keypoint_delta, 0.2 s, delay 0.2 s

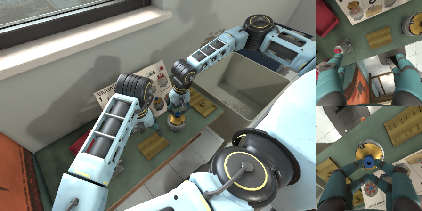R 92 577 439, 0 100 0, -99 0 -15, 17, tips 18 -17 130, 19 17 131, -19 5 126, -19 -5 126. L -54 488 265, 0 100 0, 95 0 32, 112, tips 19 67 131, 19 -66 131, -19 -66 131, -19 66 131. Base. Camera 684, 1 78 63, 100 -1 0

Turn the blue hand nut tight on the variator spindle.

R515500495480499477522499520t500528485i500458471m500473480r500526481 L500500500t500500500i500500500m500500500r500500500 B500500500
